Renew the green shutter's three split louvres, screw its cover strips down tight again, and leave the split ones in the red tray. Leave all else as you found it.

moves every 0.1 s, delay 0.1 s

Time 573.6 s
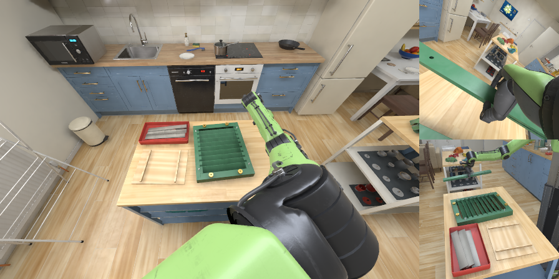C552 R578645398507600500599493512022t517521607i517571608m506544563r489542556e565598321 E465552

hold
R499499499501501500500
R496505494501503500500t499506498m500501500r500501500
R491513488501507501500
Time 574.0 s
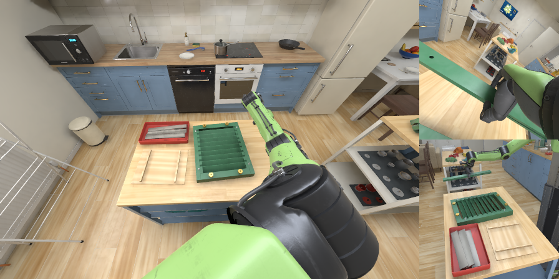C552 R578645398507600501599493511022t517521607i517571608m506544563r489542556e565599321 E465552

R486524480501511502500
R482532474502514502500
R479536470502517502500
R478537469502518502500
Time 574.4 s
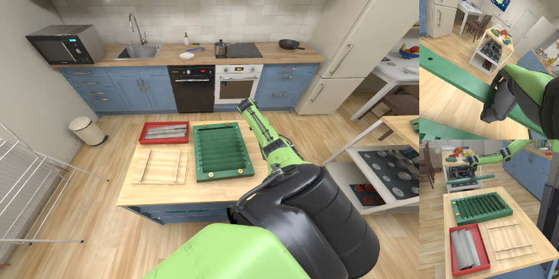C552 R572656389505600502600495494022t516521607i517572608m506545563r489543556e561605316 E465552

R478537469501517501500
R479536471501516501500
R483530476501514501500
R487522482501511500500
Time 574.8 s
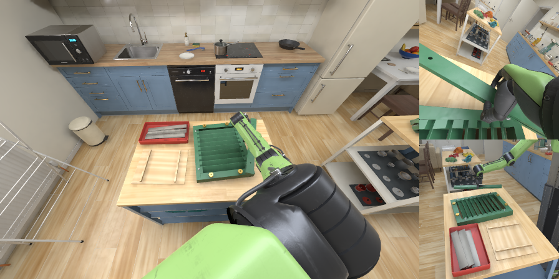C552 R563672377504600504595498470022t516521607i517572608m506545563r489543556e555612312 E465552

R492511491
R497503497
hold
hold
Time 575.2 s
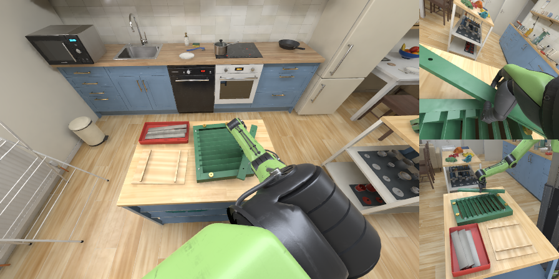C552 R561676373504600504593498464022t516521607i517572608m506545563r489543556e554613311 E465552

hold
hold
R499499501
hold
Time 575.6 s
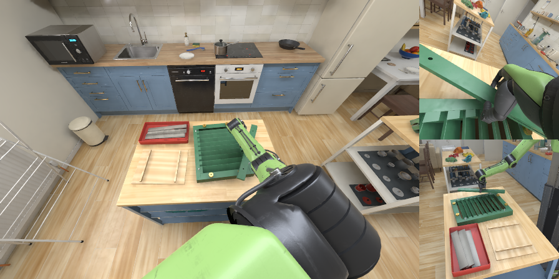C552 R561676374504600504593498464022t516521607i517572608m506545563r489543556e554613311 E465552

R499499500500500500500
hold
hold
hold
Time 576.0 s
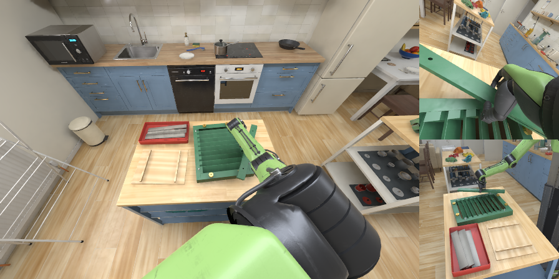C552 R561676374504600504593498464022t516521607i517572608m506545563r489543556e553613311 E465552

B500500504
B500500514
B500500530
R498499501 B500500545
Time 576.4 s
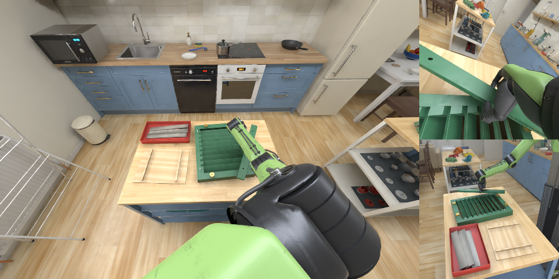C552 R561676374503600504593498464022t516521607i517572608m506545563r489543556e553613311 E465552

B500500558
R498499500500500500500 B500500567
B500500573
R499499499 B500500575
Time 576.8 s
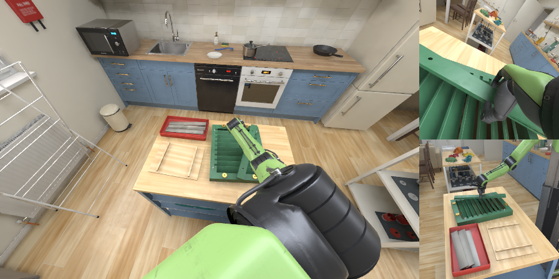C552 R561676374503600504593498464022t516521607i517572608m506545563r489543556e553613311 E465552

B500500574
B500500569
B500500561
B500500550
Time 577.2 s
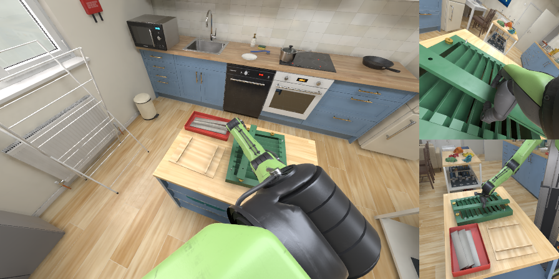C552 R561676374503600504593498464022t516521607i517572608m506545563r489543556e553613311 E465552

R501499500 B500500536
B500500521
R501499500
R501500500
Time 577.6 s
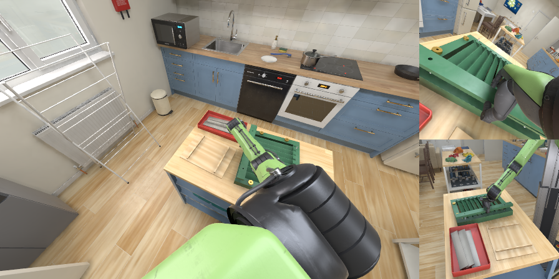C552 R561676374504600504593498464022t516521607i517572608m506545563r489543556e554613311 E465552

hold
hold
hold
R498502500498501501500
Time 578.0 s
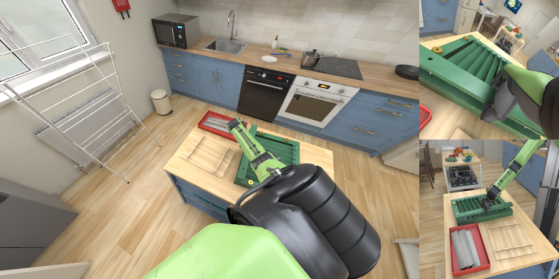C552 R561676374503600504593498464022t516521607i517572608m506545563r489543556e553613311 E465552

R496504501495501502500
R496507501
R498508501499500501500
R500510500501500501500
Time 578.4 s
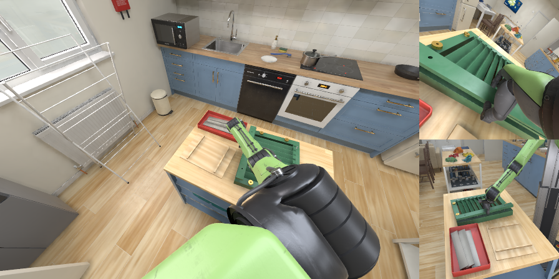C552 R560679374501600499593499463022t516521607i517572608m506545563r489543556e550612313 E465552

R500509500
R499507499500500501500
hold
hold
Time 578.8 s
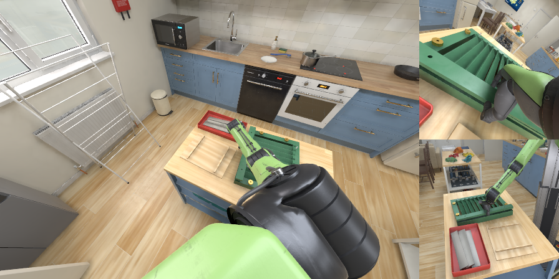C552 R560682374500600500593500463022t516521606i517572608m506545563r489543556e549612314 E465552

R500501500
R501499499
R501499499
R501499501
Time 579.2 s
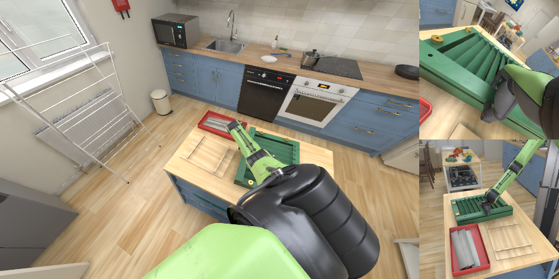C552 R560682374500600500593500463022t516521606i517572608m506545563r489543556e549612314 E465552

R500500502
R499500501
R499500499
hold
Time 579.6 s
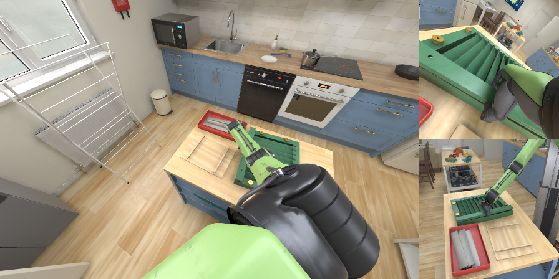C552 R560683374500600500593500463022t516521606i517572608m506545563r489543556e549612314 E465552

hold
hold
R499502500
R499504500501500501500
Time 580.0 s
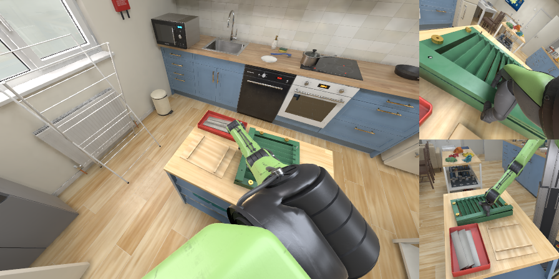C552 R560683374500600500593500463022t516521606i517572608m506545563r489543556e549612314 E465552

R498503500t502506498i501493498
R499501500
R500500500
R501500500
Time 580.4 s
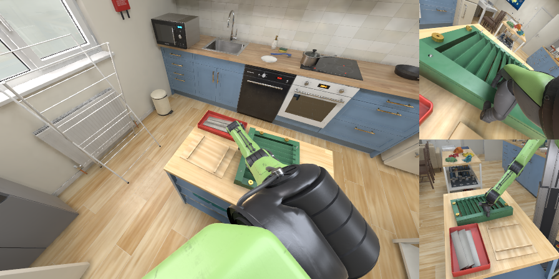C552 R560684374499600501593501463022t517521606i517572608m506545563r489543556e548612314 E465552

hold
R500500500
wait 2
R499503499
R499505499
R499506499500501501500
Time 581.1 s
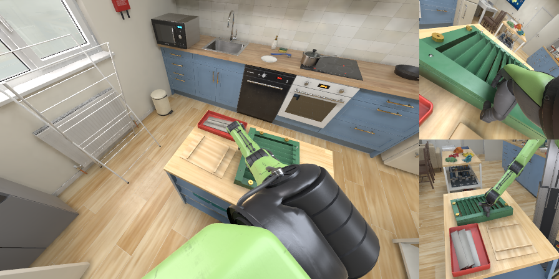C552 R560685374499600501593501463022t517521606i517572607m506545563r489543556e548612314 E465552

R499508500
R499507500500500501500
R499506500t500504499i501494499
Rt500501500i500498500
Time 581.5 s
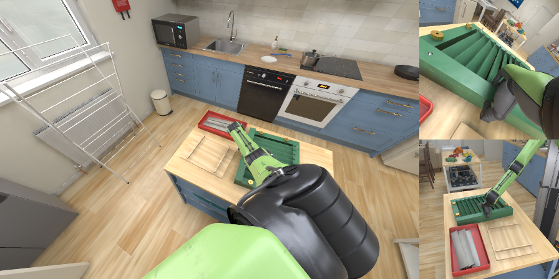C552 R560686375498600501593502462022t517522606i517572607m506545563r489543556e547612315 E465552

R500503499t500499500i500501500
Rt500497500i500502499
Rt499496501i500503500
Rt498496501i500503500
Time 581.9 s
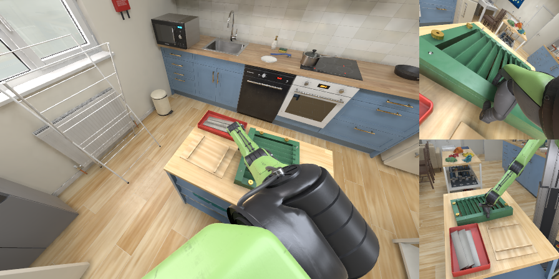C552 R560686374498600501593502463026t517519606i517575607m506545563r489543556e548612315 E465552

Rt500497500
Rt500498500
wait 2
R499499500500500500500
R499496500500499499500
R500496500
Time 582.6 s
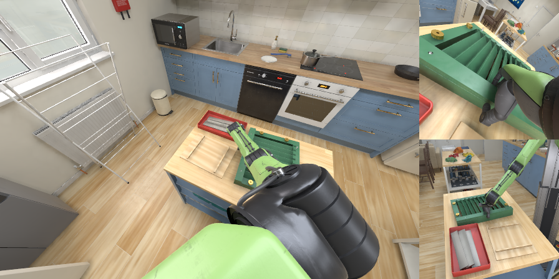C552 R559686374498600501593502463030t517516607i517577607m506545563r489543556e548612314 E465552

Rm500499503r500499503
R500499500i499501500m500498507r501498506
Rt500504500i500496500m500499511r501497510
Rt500505500i500495500
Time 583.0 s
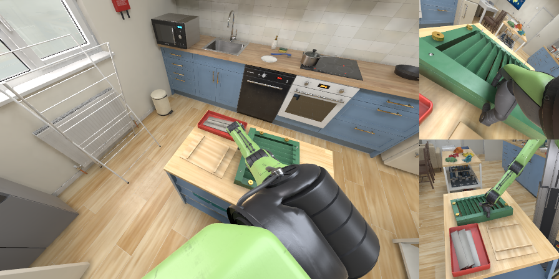C552 R560685374499600501593501463029t517517607i516577607m506544568r490541560e548612314 E465552

hold
Rt500503500i500500501m500500501
Rt500499500i500499500
Rt500501499i501496499m500500498r500500498
Rt500503499i501493498m500500497r500500497
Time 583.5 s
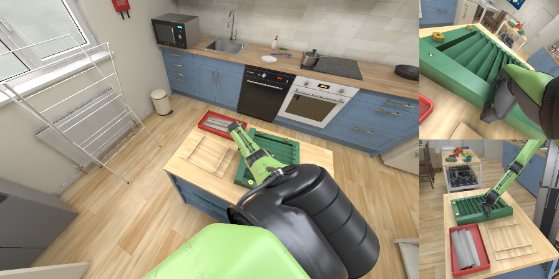C552 R560685374499600501593501463024t517520607i517573608m506544574r490540566e548612314 E465552

Rt500505499i501494498m500500497r500500497
Rt500506499i501493498m500500497r500500497
Rt501507498m500500497r500500497
Rm500500497r500500497
Rm500500497r500500497
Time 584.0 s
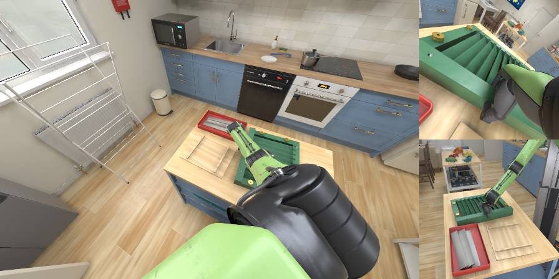C552 R560685374499600501593501463022t517521606i517571607m506544569r490540561e548612314 E465552

Rm500500497r500501497
hold
R500498500m500500497r500501498
R500497501
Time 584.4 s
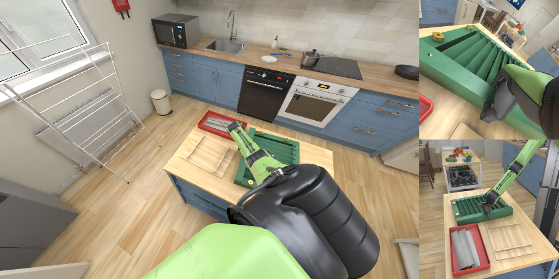C552 R560685374499600501593501463022t517521606i517572608m506544566r490541558e548612314 E465552

R500495501
R500493500m500501498r500501499
R500491500499500499500
R500490500
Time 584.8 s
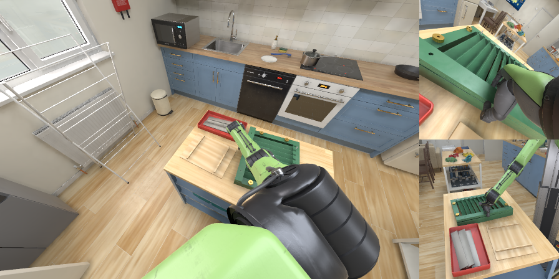C552 R560683374500600501593501464022t517521606i517572608m506545563r490542557e549612314 E465552

R499488501499500499500
R500487500
R500491501500500499500
hold
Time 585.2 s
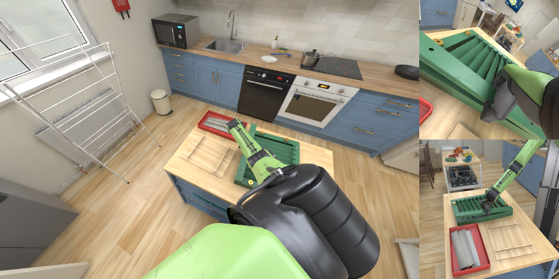C552 R560678374501600499593499464022t517521606i517572608m506545563r490542556e550612313 E465552

hold
R500495500
R500491500500500499500
R501489500
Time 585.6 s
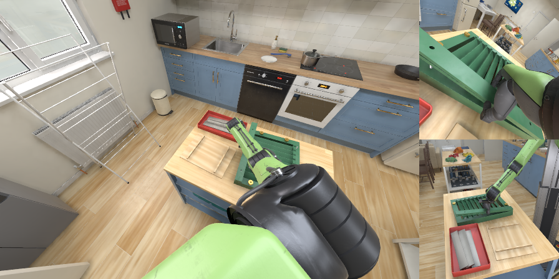C552 R559677374502600499593498464022t517521606i517572608m506545563r490542556e551612313 E465552

R501490499499500499500
R499491498499500499500
R499491498
R499490498500501499500
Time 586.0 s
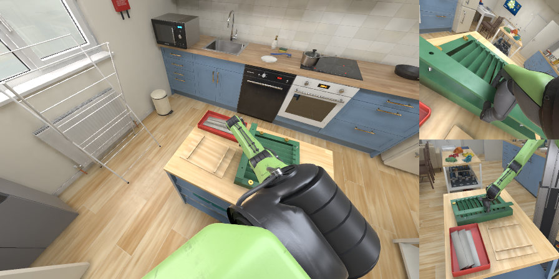C552 R559673373503600499593497464022t517522606i517572608m506545563r490542556e552612313 E465552

R499490498499501499500
R499490498499500499500
R499491498
hold
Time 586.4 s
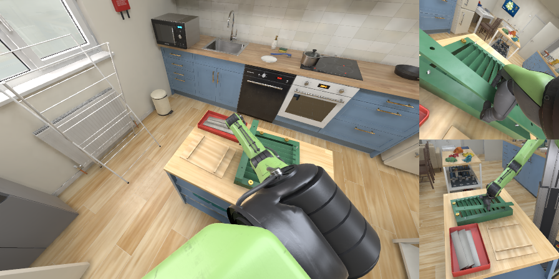C552 R559669373505600498593495463022t517522606i517572608m506545563r490542556e553612312 E465552

hold
hold
hold
R506504500500496500500
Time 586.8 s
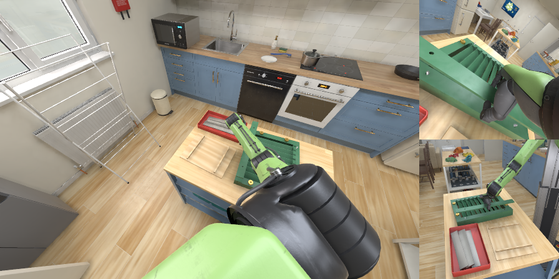C552 R559669372505600498593495463022t517522606i517572608m506545563r490542556e553612312 E465552

R514509500500492500500
R519513500500489500500
R519513500500488500500
R512508500500492500500
